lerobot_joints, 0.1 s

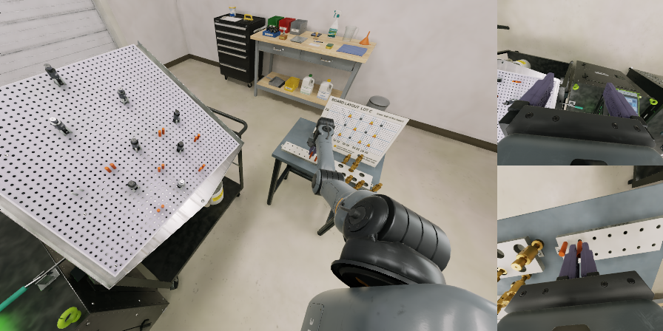R joints 14 39 68 52 6 -93 15, 208 -832 872, 0 0 -100, 100 -7 0, 10. L joints -11 146 40 115 -75 55 149, 383 261 1338, 0 0 -100, 0 100 0, 94. Torso joints 485. Base. Head -60 52. Camera 198 -64 1611, 31 -53 -79, -86 -51 0
{"right_j1.pos": 14.1, "right_j2.pos": 39.3, "right_j3.pos": 68.2, "right_j4.pos": 51.5, "right_j5.pos": 6.0, "right_j6.pos": -92.8, "right_j7.pos": 14.6, "right_grip.pos": 11, "left_j1.pos": -11.2, "left_j2.pos": 145.5, "left_j3.pos": 39.9, "left_j4.pos": 114.6, "left_j5.pos": -74.9, "left_j6.pos": 55.2, "left_j7.pos": 148.9, "left_grip.pos": 100, "t1.pos": 484.6, "forward.pos": 0.0, "left.pos": 0.0, "turn_left.pos": 0.0, "pan.pos": -59.6, "tilt.pos": 52.3}

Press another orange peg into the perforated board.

{"right_j1.pos": 15.7, "right_j2.pos": 37.8, "right_j3.pos": 67.4, "right_j4.pos": 56.8, "right_j5.pos": 6.3, "right_j6.pos": -96.3, "right_j7.pos": 14.7, "right_grip.pos": 0, "left_j1.pos": -11.2, "left_j2.pos": 145.6, "left_j3.pos": 39.8, "left_j4.pos": 114.5, "left_j5.pos": -75.0, "left_j6.pos": 55.2, "left_j7.pos": 148.8, "left_grip.pos": 100, "t1.pos": 484.7, "forward.pos": 0.2, "left.pos": 0.0, "turn_left.pos": 0.0, "pan.pos": -59.5, "tilt.pos": 52.3}
